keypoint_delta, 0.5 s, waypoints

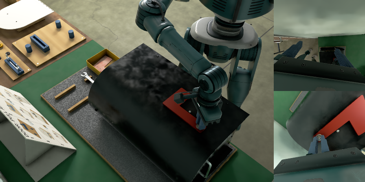R 204 823 557, 0 100 0, -25 0 97, 12. L 426 506 511, 27 94 -19, -87 16 -47, 110. Base. Camera 1106, 0 77 64, 100 0 0

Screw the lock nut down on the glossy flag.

R501500499501500491497500511 L500500500
